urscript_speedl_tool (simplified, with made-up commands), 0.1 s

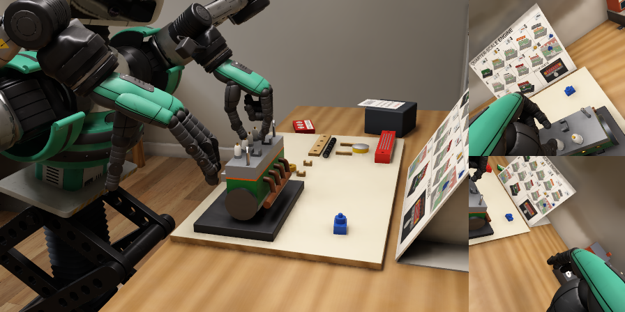R -102 228 584, 1 100 0, 99 -1 16, 96, tips 15 -12 123, 21 106 124, 4 106 125, -13 107 122, -28 104 102. L 15 281 908, -1 100 0, -98 -1 19, 7, tips 14 -32 123, 15 -66 126, 7 -43 74, -10 -40 66, -22 -39 59. Base. Camera 1256, -2 34 94, 100 6 0

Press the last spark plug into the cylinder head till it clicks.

right: speedl(in_tool([0.000, 0.000, 0.000, 0.00, 0.00, 0.00]), a=5)
right: rq_move(0)
right: set_thumb([0.000, 0.000, 0.000])
right: set_index([0.000, 0.000, 0.000])
right: set_middle([0.000, 0.000, 0.000])
right: set_ring([0.000, 0.000, 0.000])
right: set_little([0.000, 0.000, 0.000])
left: speedl(in_tool([-0.003, 0.004, 0.007, -0.04, -0.02, 0.02]), a=5)
left: rq_move(216)
left: set_thumb([0.000, 0.000, 0.000])
left: set_index([0.000, 0.000, 0.000])
left: set_middle([0.000, 0.000, 0.000])
left: set_ring([0.000, 0.000, 0.000])
left: set_little([0.000, 0.000, 0.000])
set_base([0.000, 0.000, 0.00])
